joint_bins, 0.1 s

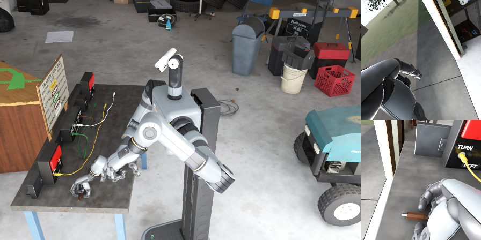R joints 18 20 -55 91 -8 -67 114, 551 -23 880, 18 42 -89, 77 -62 -14, 11, tips 17 27 107, 26 66 109, 6 44 75, -13 41 66. L joints -21 89 67 116 98 -98 22, 401 455 1426, 0 0 -100, -100 0 0, 71, tips 17 13 122, 29 -105 124, 6 -44 75, -13 -40 67. Torso joints 804. Base. Camera 515 1303 2251, -29 -77 -57, -94 34 3

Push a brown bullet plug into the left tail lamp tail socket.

128 128 128 128 128 128 128 30 128 128 128 128 128 128 128 128 128 128 128 128 128 128 128 128 128 128 128 188 128 128 128 128 128 128 128 128 128 128 128 128 128 128 128 128
